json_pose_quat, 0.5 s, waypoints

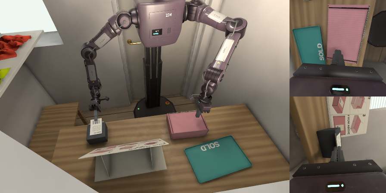R 397 -532 83, 98 -4 -20, 20 -1 98, 0. L 579 110 161, 15 -15 -98, -98 12 -17, 0. Base. Camera 1022 -293 946, -65 11 -75, 22 98 -4
{"right": {"position": [0.397, -0.532, 0.083], "rotation": [0.457, 0.557, 0.536, 0.439], "gripper": 0.000}, "left": {"position": [0.579, 0.110, 0.161], "rotation": [0.007, -0.654, 0.749, -0.108], "gripper": 0.000}, "base": [0.000, 0.000, 0.000]}

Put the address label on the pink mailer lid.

{"right": {"position": [0.395, -0.523, 0.142], "rotation": [0.456, 0.559, 0.538, 0.437]}}
